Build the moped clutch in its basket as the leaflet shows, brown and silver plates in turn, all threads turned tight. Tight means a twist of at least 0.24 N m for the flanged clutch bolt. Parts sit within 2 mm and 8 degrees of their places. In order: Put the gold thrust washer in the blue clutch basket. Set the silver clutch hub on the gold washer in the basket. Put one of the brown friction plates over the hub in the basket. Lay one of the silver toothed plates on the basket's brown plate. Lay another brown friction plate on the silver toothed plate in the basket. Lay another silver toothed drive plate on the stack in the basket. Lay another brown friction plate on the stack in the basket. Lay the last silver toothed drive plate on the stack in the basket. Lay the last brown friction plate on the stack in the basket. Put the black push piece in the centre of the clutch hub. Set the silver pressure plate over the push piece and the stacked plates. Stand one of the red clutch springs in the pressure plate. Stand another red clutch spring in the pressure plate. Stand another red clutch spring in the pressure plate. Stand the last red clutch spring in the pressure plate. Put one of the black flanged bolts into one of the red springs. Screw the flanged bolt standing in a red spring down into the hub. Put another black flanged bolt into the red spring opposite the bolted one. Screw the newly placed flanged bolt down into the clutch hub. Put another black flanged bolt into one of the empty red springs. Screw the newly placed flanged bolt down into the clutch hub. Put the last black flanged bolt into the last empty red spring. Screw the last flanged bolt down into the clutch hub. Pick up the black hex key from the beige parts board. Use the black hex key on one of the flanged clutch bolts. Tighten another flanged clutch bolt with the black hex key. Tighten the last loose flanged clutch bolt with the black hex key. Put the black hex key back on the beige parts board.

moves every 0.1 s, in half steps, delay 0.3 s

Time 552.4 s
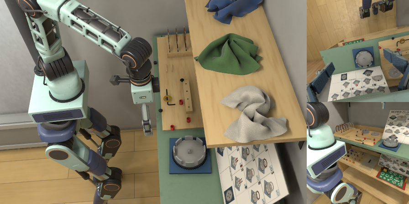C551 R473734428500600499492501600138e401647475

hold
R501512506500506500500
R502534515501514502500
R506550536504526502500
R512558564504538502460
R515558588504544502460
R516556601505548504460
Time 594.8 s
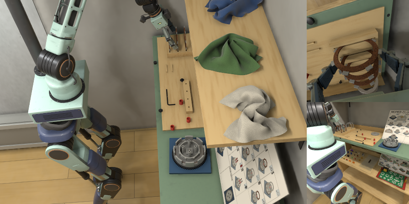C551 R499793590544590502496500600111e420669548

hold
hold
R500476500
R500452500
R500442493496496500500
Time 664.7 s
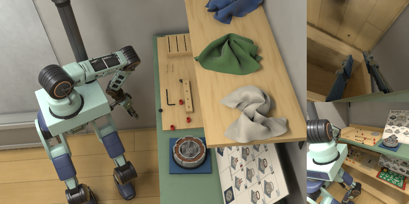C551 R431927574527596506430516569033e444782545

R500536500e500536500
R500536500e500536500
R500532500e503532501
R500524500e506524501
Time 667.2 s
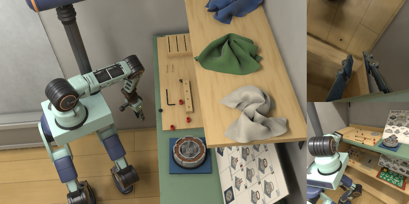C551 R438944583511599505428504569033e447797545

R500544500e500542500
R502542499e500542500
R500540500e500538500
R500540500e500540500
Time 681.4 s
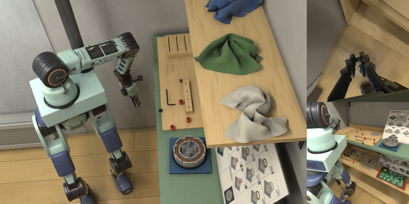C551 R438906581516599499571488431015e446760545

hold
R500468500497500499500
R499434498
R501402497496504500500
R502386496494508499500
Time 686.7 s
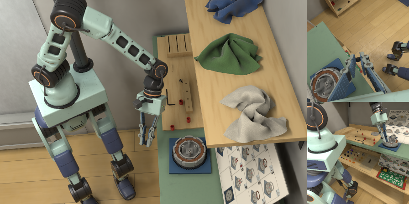C551 R469781437481584450407500535015e425656470

B500500560
B500500567
B500500572
B500500575
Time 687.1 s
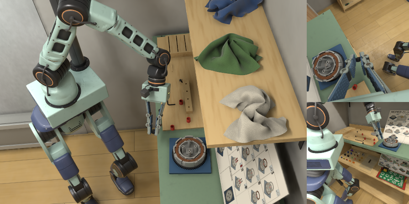C551 R477781451489584448402500521015e428656478

B500500578
B500500581
B500500583
B500500582
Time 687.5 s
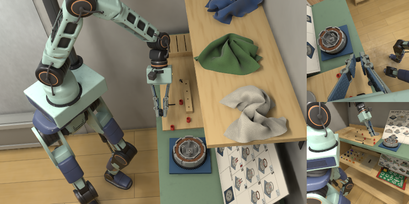C551 R484781474501584446400500499015e430656490

B500500581
B500500581
B500500579
B500500576
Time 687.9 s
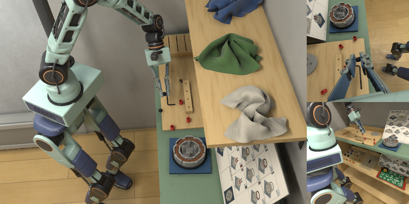C551 R486781501514584448403500475015e430656503

B500500572
B500500567
B500500561
B500500555
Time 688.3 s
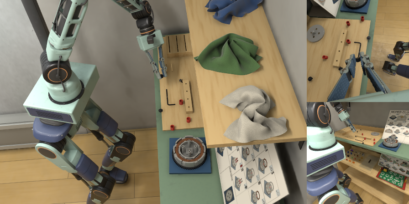C551 R481781526526584453412500453015e427656515

B500500549
B500500541
B500500533
B500500525
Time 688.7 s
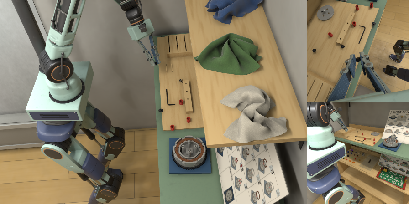C551 R474781544534584458422500437015e422656523

B500500517
B500500509
hold
hold
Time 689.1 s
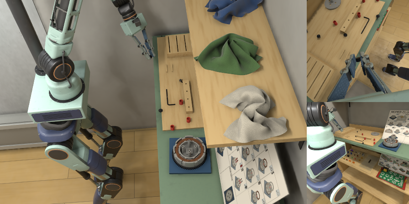C551 R469781553538584462428500430015e420656526

R503500498
R517502485494498494500
R533508470487496487500
R543520459476492477500
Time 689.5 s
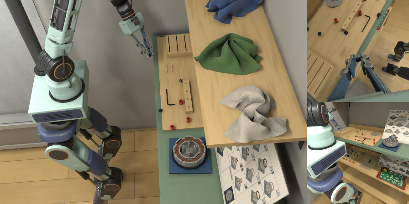C551 R468781553538584462429500430015e420656526

R549530457467486466500
R547538461463484457500
R538542467463486452500
R532546473466486450500
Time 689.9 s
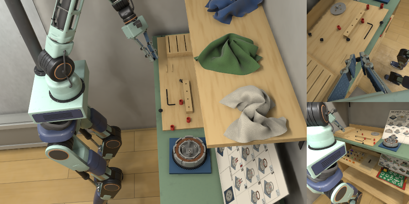C551 R475784546549574453432499427015e424662535

R527550479470486453500
R517546485477488463500
R508538490484492475500
R502522496493496488500
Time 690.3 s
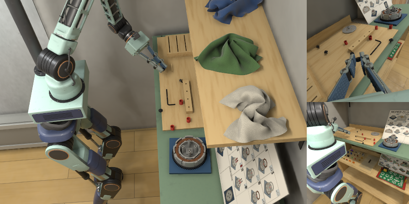C551 R483794539573539444439499421015e427685559

hold
hold
hold
R500512500
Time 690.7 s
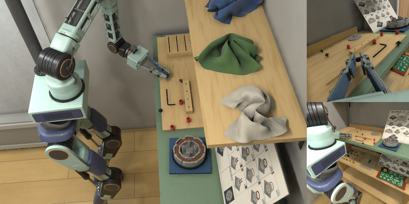C551 R485800537580520444443500418015e427698567

R499522498
R499526498
R500522500500500500512
R500514500
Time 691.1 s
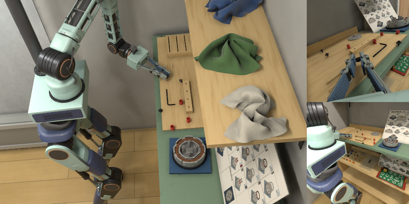C551 R485802537580521444443500418015e427701568

hold
hold
hold
hold
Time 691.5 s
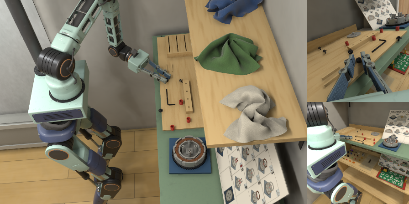C551 R485806537580520444443500418027e428704569

R502496499513506518500
R502492499527512535500
R502490496532514544500
R502492496533514545500
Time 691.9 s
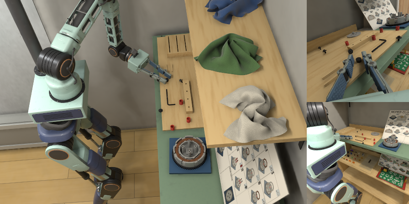C551 R485805537578527443441500419027e429699566

R503492498531512542500
R503494498526510533500
R503496501517506520500
hold
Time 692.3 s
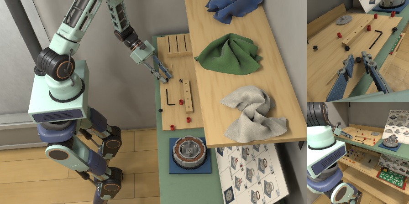C551 R486803536559562448434500425027e434677546

hold
hold
R500502500500500500483
hold
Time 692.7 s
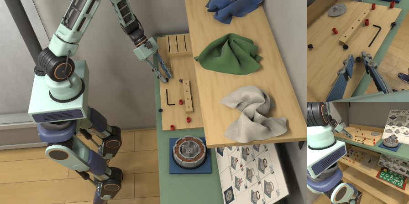C551 R486803536552571452432500427027e435672539

R500500500
hold
hold
hold
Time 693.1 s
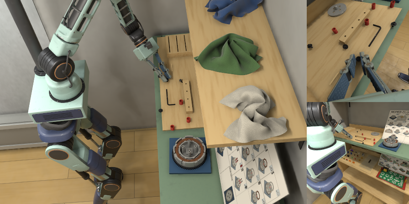C551 R486803536552571452432500427015e435672539

R501480494
R504460483497500499500
R512448455494502499500
R520448426492502498500
R524450402489502497500
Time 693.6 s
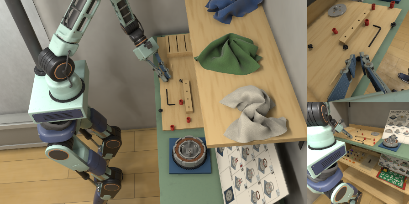C551 R486800535552571452432500427015e434669537

R527454389488502496500
R529460385491504496500
R530466382492504498500
R530468379493502497500
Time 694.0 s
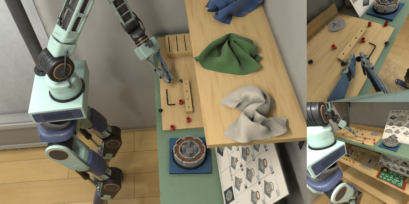C551 R490789518552567447431496428015e430661526

R529474380496502498500
R529478380
R529480380502502499500
R528484376506502501500
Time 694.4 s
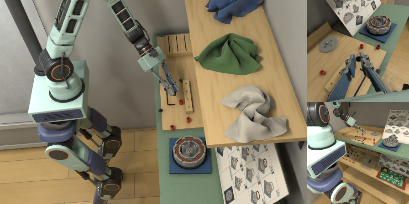C551 R496782492552563442430494429015e428656515

R527490374508502502500
R527498377508502502500
R524508384510502501500
R518522401510502501500
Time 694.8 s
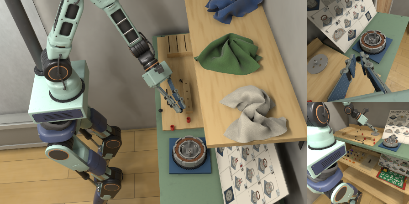C551 R501778465551565443428495430015e427654503

R513536423508502502500
R509542454506502501500
R505542478
R503526493
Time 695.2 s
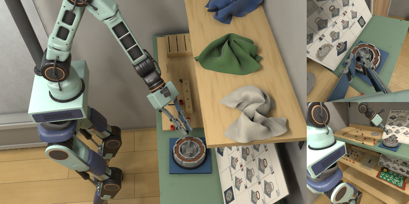C551 R505781440549570447427499432015e432656492

hold
hold
hold
hold
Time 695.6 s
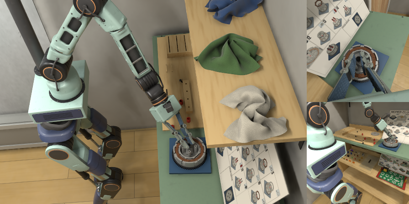C551 R506788435548571448427500432015e437660488

R502506499501500502500
R504510495503500501500
hold
hold
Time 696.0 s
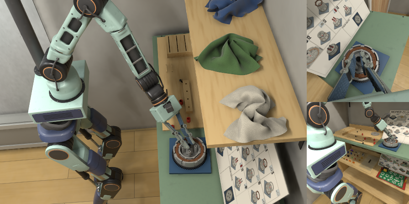C551 R506789436548571448427500432015e438660488

R498500501
hold
R500502500500500500510
R500500500500500500507
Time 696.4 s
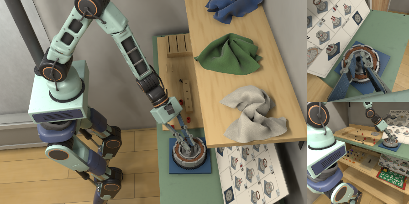C551 R506789435548571449427500432015e438660487

hold
hold
hold
hold
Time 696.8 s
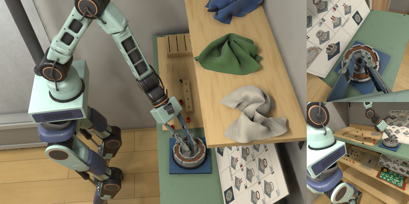C551 R506789435548571449427500432022e438660487

R502478503
R504458510
R512454530500498500500
R525462555502498499506
R540472586502498499500
R548482609501496497500
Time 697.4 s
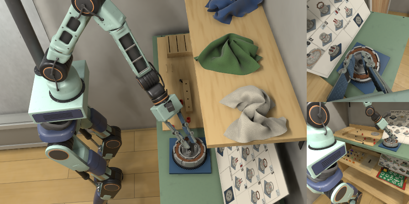C551 R507784437548571449427501432022e433657492

R552494621
R555504621501498497500
R556514619500498500500
R557518620500496500500
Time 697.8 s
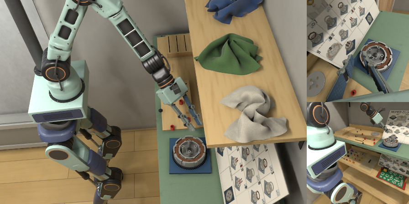C551 R516778456551571451429502430028e432657503

R559526616497496499500
R559534609497496499500
R560542595497496499500
R559546572497496499500
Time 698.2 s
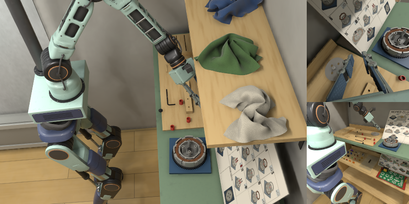C551 R529781482552571452430502429028e440664514

R547544537
R534536509499498498500
R519518497
hold
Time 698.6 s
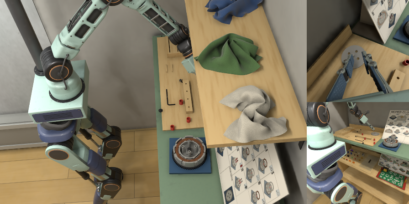C551 R542791500552570451431500427028e451677521

hold
hold
R514512489
R526526477
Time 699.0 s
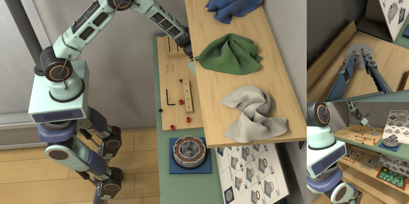C551 R546794500553569451432500427028e453679522

R527532476
R521526480
R512512490500498500500
hold
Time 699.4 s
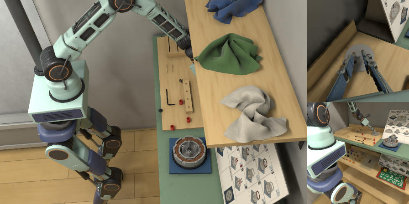C551 R549798497553569451432500427028e456684521

hold
R498500501
R500500500500500500472
R500500500
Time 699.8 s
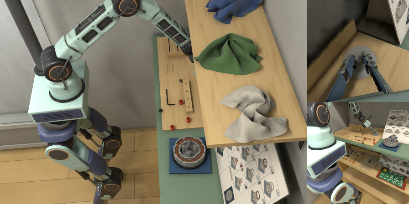C551 R551800495553569451432500426028e457685520

hold
hold
hold
hold
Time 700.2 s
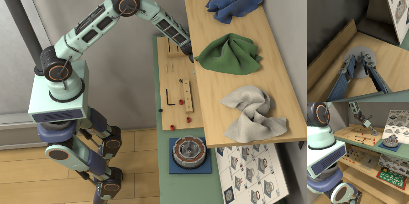C551 R551800495553569451432500426016e457685520

hold
hold
R492484495
R483466487
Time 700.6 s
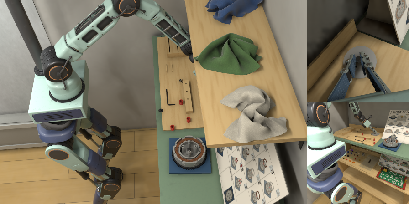C551 R551800495553569451432500426015e457685520

R459450469496502498500
R436444451493502497500e454438487
R420442437492502495500
R415444428493502497500
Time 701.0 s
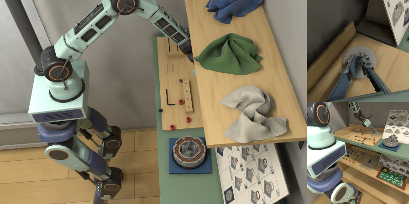C551 R549796493553569451432500426015e453679519

R414448424493502497500
R416450418493504497500
R420454413
R423458407
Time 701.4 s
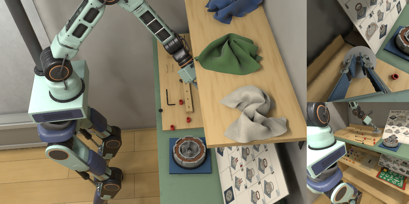C551 R531783480555565448432498426015e440664515

R430466400501504502500
R441474398504506502500
R460490402505506504500
R479508414506504506500
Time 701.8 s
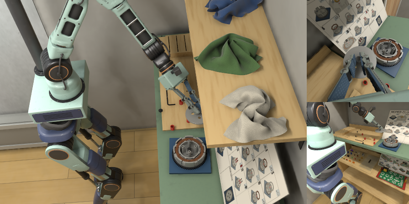C551 R513774461555563446431498428015e427654505

R496528429505504504500
R506542446507502503500
R508550467504502502500
R507546484
